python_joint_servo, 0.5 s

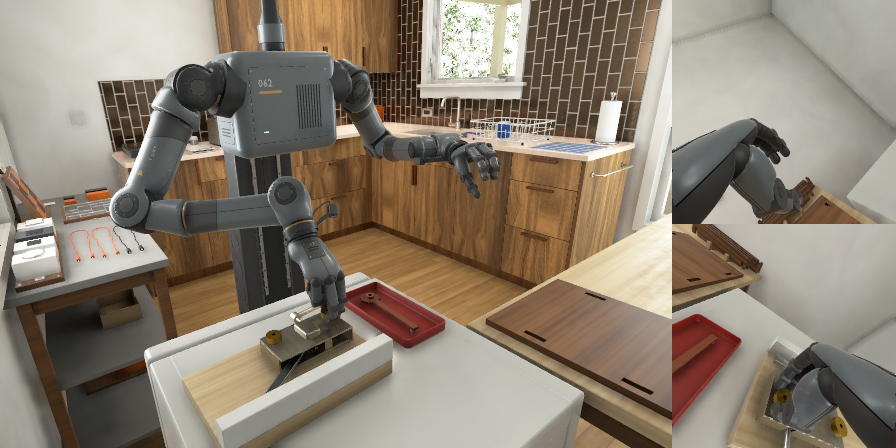R joints 5 38 -43 120 -2 -75 63, 485 -149 80, 1 2 -100, 99 -13 1, 18, tips 17 29 123, 25 62 125, 6 66 126, -13 42 57. L joints -26 42 -3 135 37 -12 0, 508 250 255, 70 -30 -65, -60 26 -76, 48, tips 17 -15 124, 26 -79 125, 6 -79 125, -13 -40 66. Torso joints 782. Camera 1046 -506 482, -78 53 -33, 57 82 -4
right.servo_j([0.079, 0.658, -0.743, 2.098, -0.034, -1.310, 1.094])
right.gripper.move(0.018)
right.move_thumb(0.017, 0.029, 0.123)
right.move_index(0.025, 0.062, 0.125)
right.move_middle(0.006, 0.066, 0.126)
right.move_ring(-0.013, 0.042, 0.057)
left.servo_j([-0.452, 0.733, -0.050, 2.358, 0.653, -0.210, 0.007])
left.gripper.move(0.048)
left.move_thumb(0.017, -0.015, 0.124)
left.move_index(0.026, -0.079, 0.125)
left.move_middle(0.006, -0.079, 0.125)
left.move_ring(-0.013, -0.040, 0.066)
torso.move(0.782)

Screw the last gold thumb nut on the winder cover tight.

right.servo_j([0.154, 0.289, -0.738, 1.859, -0.349, -1.830, 1.625])
right.gripper.move(0.003)
right.move_thumb(0.018, 0.036, 0.122)
right.move_index(0.025, 0.057, 0.124)
right.move_middle(0.006, 0.058, 0.122)
right.move_ring(-0.014, 0.042, 0.059)
left.servo_j([-0.457, 0.732, -0.050, 2.362, 0.652, -0.207, 0.005])
